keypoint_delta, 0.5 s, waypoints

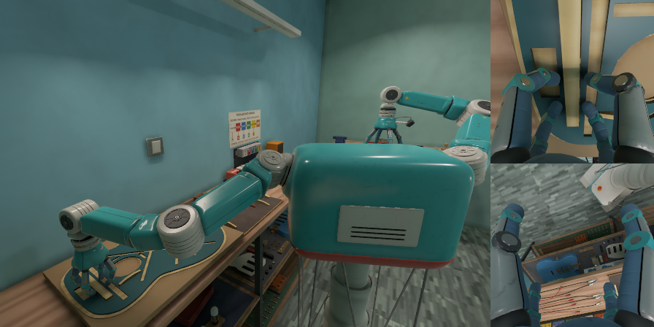R 592 210 959, 0 100 0, -99 0 14, 126, tips 0 -73 123, 72 0 123, 0 72 123, -72 0 123. L -433 501 523, 1 100 -1, -18 1 98, 42, tips 0 28 123, 28 0 123, 0 -27 124, -27 0 123. Base. Camera 556, 0 28 96, 100 2 0

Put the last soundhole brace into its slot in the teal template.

R500500500 L500492500501500496500500505t500499500i499500500 B500500500
